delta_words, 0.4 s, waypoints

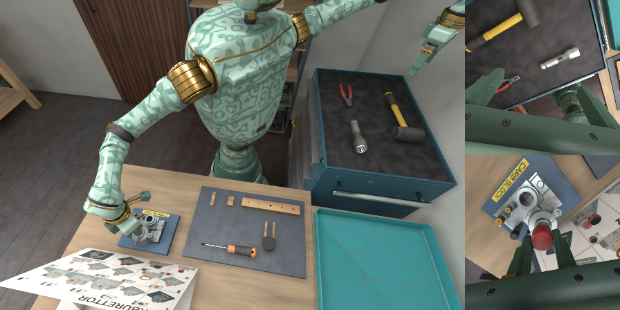R -320 718 242, 0 100 0, 77 0 -64, 30. L 595 390 648, 0 100 0, -75 0 -66, 110. Base. Camera 867, 0 80 60, 100 0 0

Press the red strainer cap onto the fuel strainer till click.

R down 10 tipaway 0 close 10 L right 0 B500500500
